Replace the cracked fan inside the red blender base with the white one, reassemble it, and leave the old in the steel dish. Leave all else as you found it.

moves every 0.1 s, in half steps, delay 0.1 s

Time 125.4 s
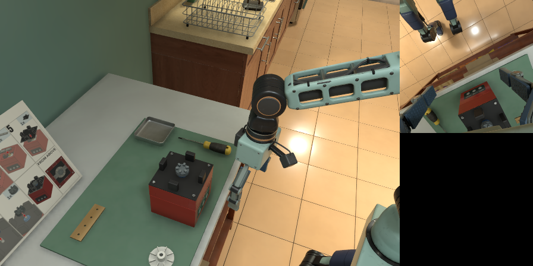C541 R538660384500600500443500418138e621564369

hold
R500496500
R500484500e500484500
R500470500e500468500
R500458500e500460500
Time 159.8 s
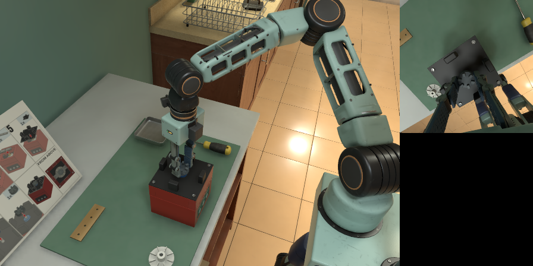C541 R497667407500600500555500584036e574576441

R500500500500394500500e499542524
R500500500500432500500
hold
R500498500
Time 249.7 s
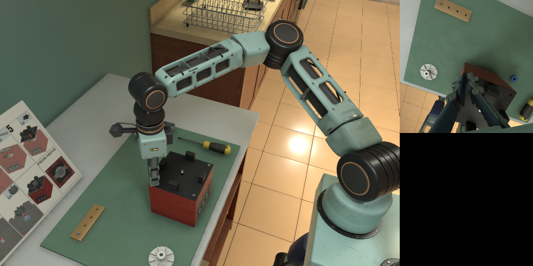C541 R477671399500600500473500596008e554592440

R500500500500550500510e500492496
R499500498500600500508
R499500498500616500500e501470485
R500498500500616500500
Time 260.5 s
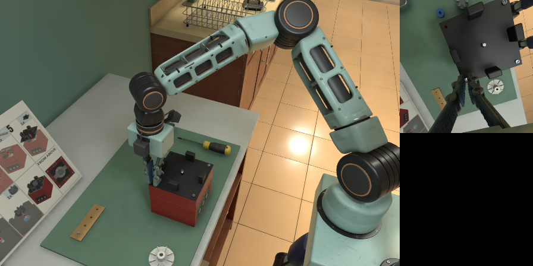C541 R477671399500600500594500466008e555572428

R500500500500382500500
R500500500497382499500e498540529
R500500500500384500500
R500500500500384500500e498538522
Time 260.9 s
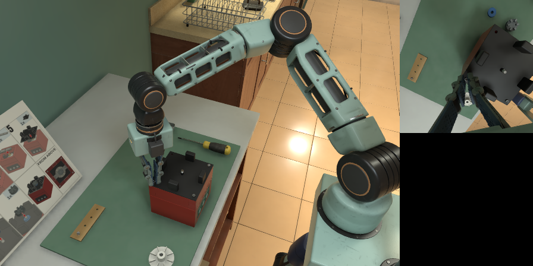C541 R477671399500600500586500551008e554581434

R500500500500382500500
R500500500498382501500e499538520
R500500500500382500500
R500500500500392500500e497532514
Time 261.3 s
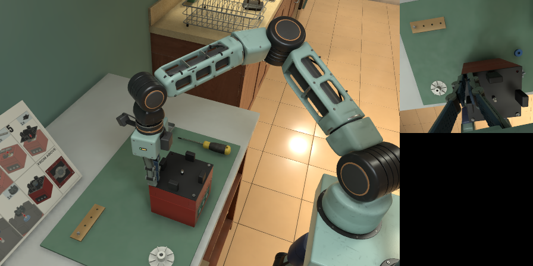C541 R477671399500600500514500599008e554588439

R500500500500432500500
hold
hold
R500500500500500500500
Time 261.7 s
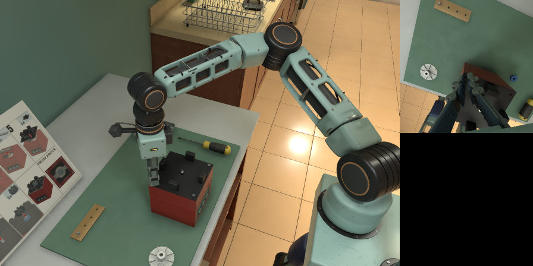C541 R477671399500600500473500596008e553593440

R500500500500508500510
R500500500500548500508
R500500500500594500500e503476490
R501500497500614500500
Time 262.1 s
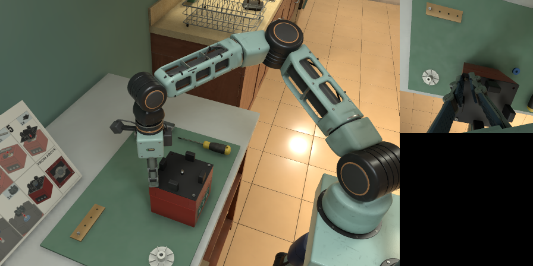C541 R477671399500600500499500600016e553591440

R500500500500616500500e505468485
R500500500498618501500
R500500500498616501500e504466481
R500500500500616500500
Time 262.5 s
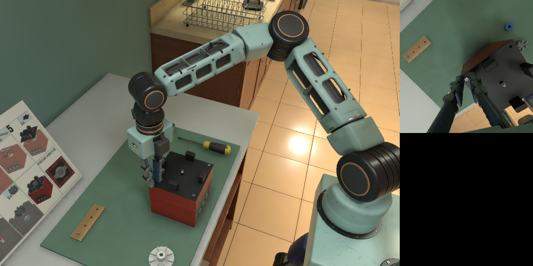C541 R477671399500600500569500572016e554584436

R500500500500618500500e499466477
R500500500500616500500
R500500500499616498500
R500498500499618498500e499466470
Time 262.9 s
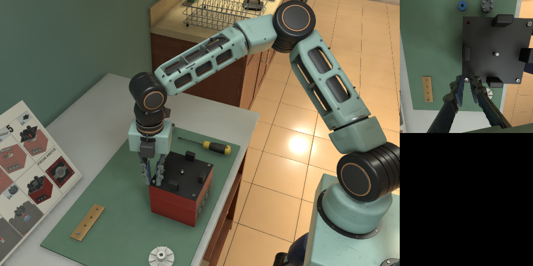C541 R477671399500600500598500481016e555576431

R499498498500618500500
R500500500500616500500e500466468
R500500500500616500500
R501500502500616500500e500470466
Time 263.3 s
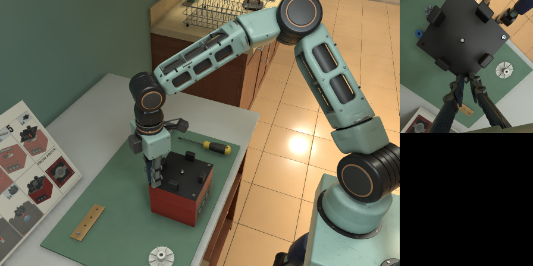C541 R477671399500600500547500412016e554568424

R500500500500616500500
R500500500500616500500e497474465
R499498498500618500500
R502500499500618500500
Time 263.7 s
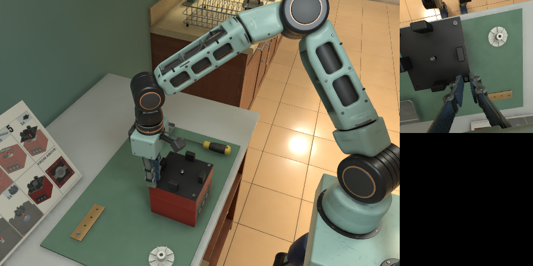C541 R477671399500600500461500408016e554562416

R500500500500616500500e497480465
R500500500500616500500
R500500500500616500500
R500500500500618500500
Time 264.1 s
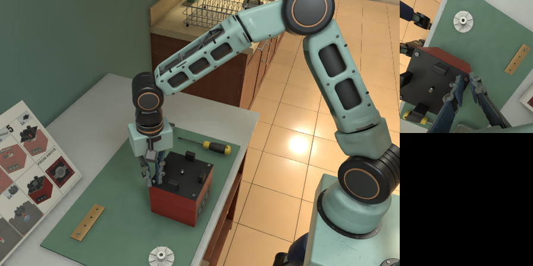C541 R477671399500600500408500462016e553557407

R500500500500616500500e495488470
R500500500500616500500
R500500500500616500500
R500500500500616500500
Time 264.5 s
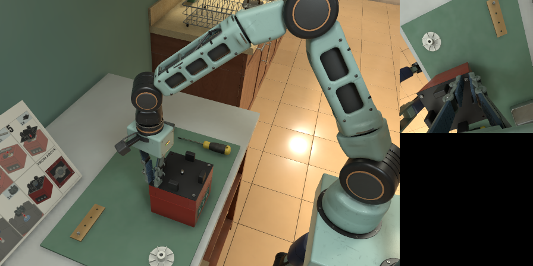C541 R477671399500600500418500558016e551554399

R500498500500600500484e498494477
R500498500500518500500
R501500502500430500500
R502502499500390500500
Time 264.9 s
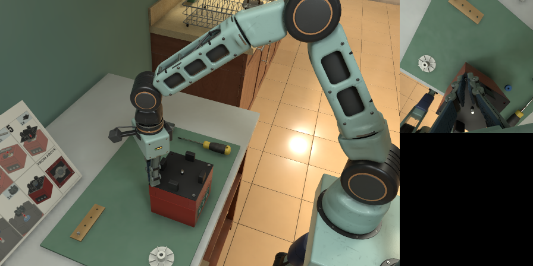C541 R477671399500600500452500588009e551553395

R500502500500382500500e506510536
R500502500500384500500
R500502500500382500500
R500502500500384500500e507518540
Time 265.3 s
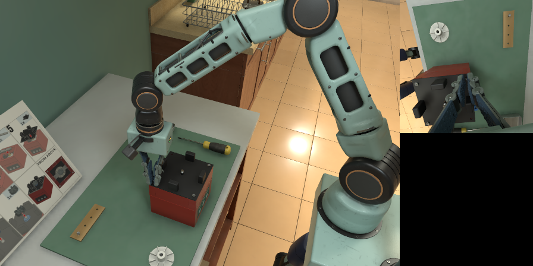C541 R477671399500600500401500511008e552555402

R500502500500382500500
R500502500500384500500
R500502500500384500500e505522541
R498502501500382500500
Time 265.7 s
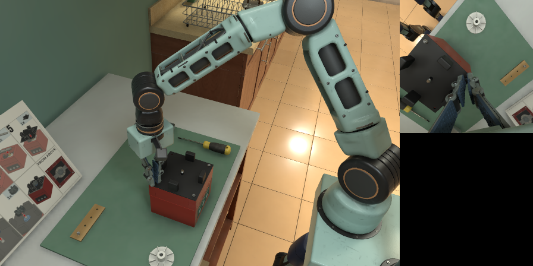C541 R478671399500600501429500429008e553558409

R498502501498382501500
R498502501500384500500e503530542
R497502499500384500500
R497502499500382500500
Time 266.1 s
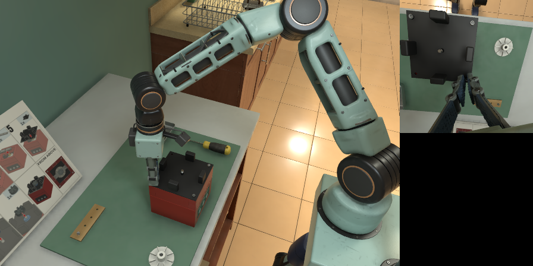C541 R478671399500600501510501401008e554564418

R497502499498382501500e501534540
R499502498498382501500
R499502498500384500500e501538536
R499502498500384500500
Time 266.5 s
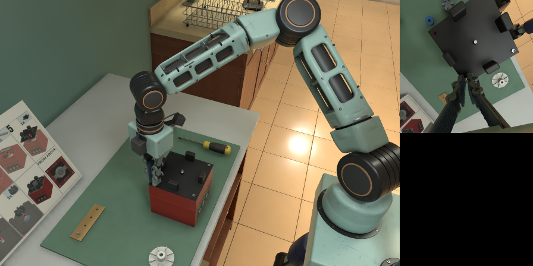C541 R477671399500600500584500446008e555570426

R499502498500384500500e499540530
R499502498500384500500
R499502498500382500500e498538527
R499502498500382500500
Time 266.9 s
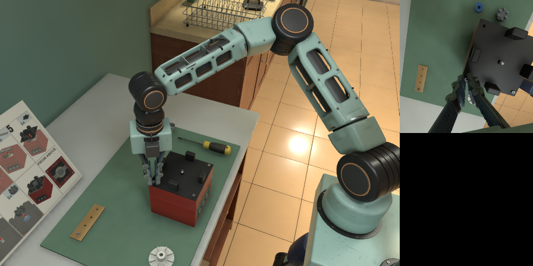C541 R477671399500600500595500530008e555579433

R500502500500382500500e498538522
R500500500500384500500
R500500500500382500500e496538519
R500502500500382500500
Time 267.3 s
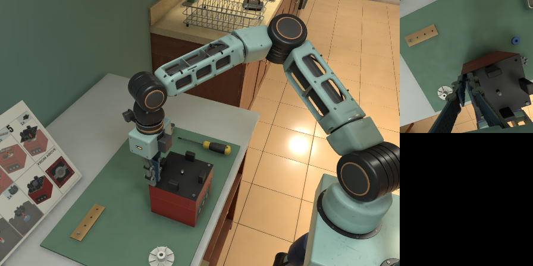C541 R477670399500600500536500593008e554586438

R500502500500392500500e496532512
R500500500500432500500
hold
R500498500500496500500
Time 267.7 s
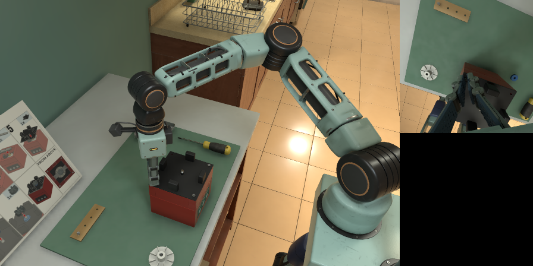C541 R477671399500600500474500596008e553593441

R500496500
hold
hold
hold
R492488497500512500500
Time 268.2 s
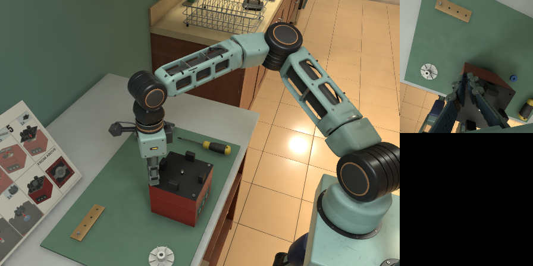C541 R477670399500600500473500596008e554593441

R480480493500530500500
R453498484500560500500e459496471
R427524477500586500500e436508458
R414540473500600500500e426514447
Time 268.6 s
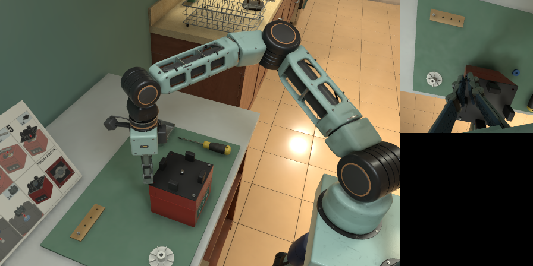C541 R474668398500600500489500599008e549591437

R416544473501604502500e429518444
R418548472501608502500e433524443
R419550474501606502500e436530441
R420554476501606502500e437536437
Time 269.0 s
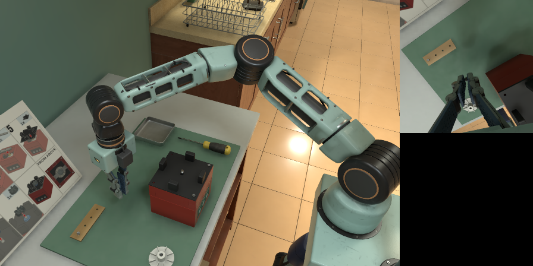C541 R456676392501600499561500579008e533596425

R421558475503606501500e441544431
R426560475503604501500e444550427
R431560477501600502500e450554427
R447552484501574502500
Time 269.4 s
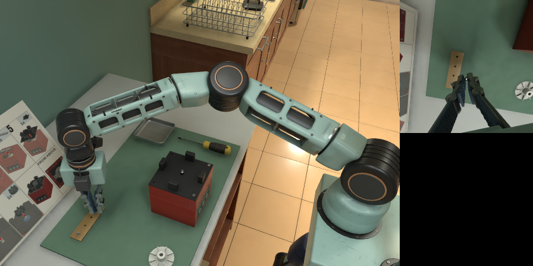C541 R437690386501600500600499501008e519606409

R466540490501540502500
R483526496501518504500
R495514498
R500506500
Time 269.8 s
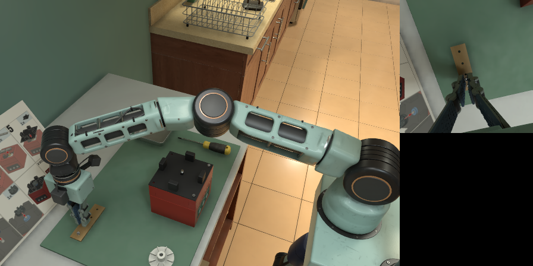C541 R428699383500600500593500464008e513614398

hold
hold
hold
R501502502
R502506506
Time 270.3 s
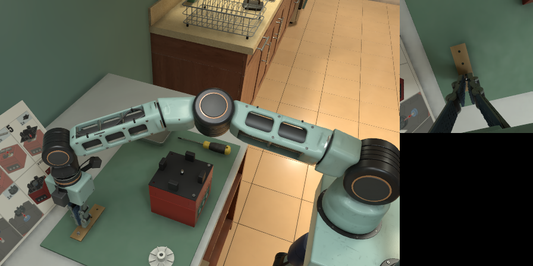C541 R428699383500600500593500464008e513614399

R502508506
R501506504
R500506500
R500508500
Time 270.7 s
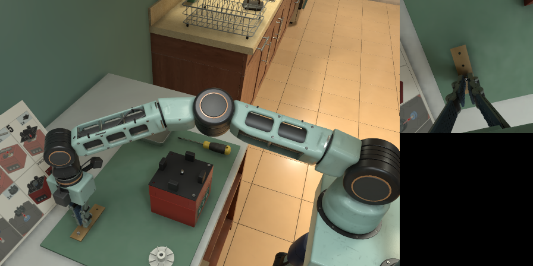C541 R429701384500600500593500464008e513615400

R499508498
R499506498
R500506500
R500506500
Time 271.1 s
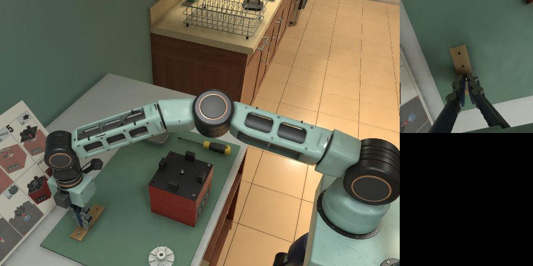C541 R429702384500600500593500464008e513616399

R500500500
hold
hold
hold
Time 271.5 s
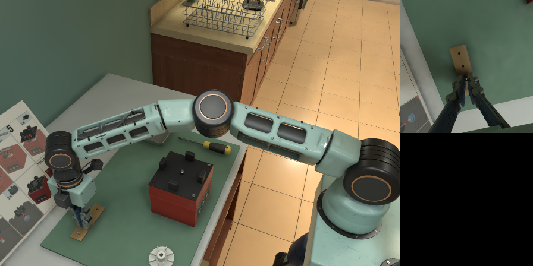C541 R429703384500600500593500464008e513616399

hold
hold
R500500500500500500510
R500500500500500500508
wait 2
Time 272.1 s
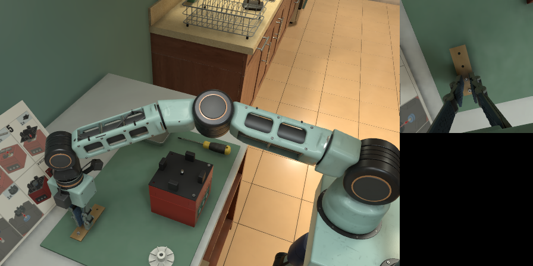C541 R429703384500600500593500464016e513616399

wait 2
R503474501500520500500
R511448502499546498500
R529434502499574498500
R544434502500596500500
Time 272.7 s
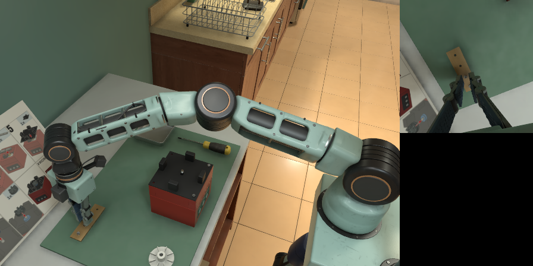C541 R430695384500600500582500443016e514611400

R555436504500606500500e543420543
R564440505499608498500e548424539
R568446504497608499500
R571450505497608499500
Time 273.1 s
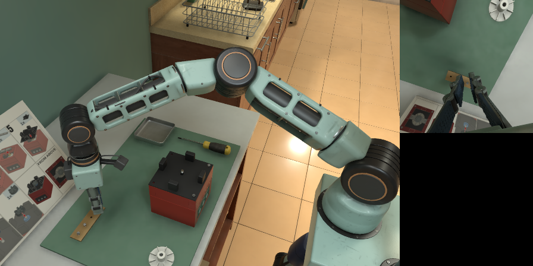C541 R443682385499600500517501401016e523594409

R572452504499608498500e555418509
R572454504499608496500e556422502
R574458503497608497500e560422494
R577460504497608499500e564422483
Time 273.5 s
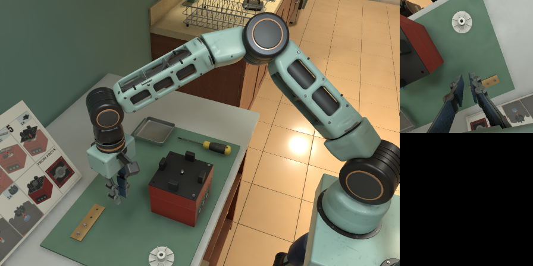C541 R459671386499600500439500421016e536575411

R578462506499608498500e565424475
R577464504499608498500e566428466
R577470504499606498500e568432459
R581474505499608498500e569436452
